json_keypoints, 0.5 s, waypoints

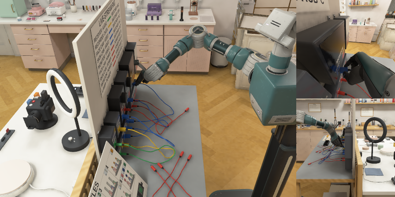R 636 -368 179, 59 -15 -80, -23 -97 2, 1, tips 10 41 121, 15 68 126, 7 45 63, -10 43 56, -22 42 51. Base. Camera 576 896 972, 0 -81 -58, -100 3 -3
{"arm": {"points": [565.6, -350.1, 274.6, 638.2, -358.3, 178.9, 633.5, -378.4, 179.3], "thumb": [10.0, 40.9, 120.8], "index": [14.8, 68.3, 125.8], "middle": [6.8, 44.8, 62.7], "ring": [-10.0, 43.3, 55.8], "little": [-21.7, 41.6, 51.1]}, "base": [0.0, 0.0, 0.000]}

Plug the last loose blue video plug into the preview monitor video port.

{"arm": {"points": [566.8, -350.0, 273.8, 639.6, -358.3, 178.2, 635.1, -377.8, 178.6], "thumb": [22.2, 62.7, 111.0], "index": [21.9, 28.8, 110.3], "middle": [6.8, 44.9, 62.7], "ring": [-10.1, 43.6, 55.6], "little": [-21.4, 41.6, 51.1]}, "base": [-0.2, 0.1, 0.000]}
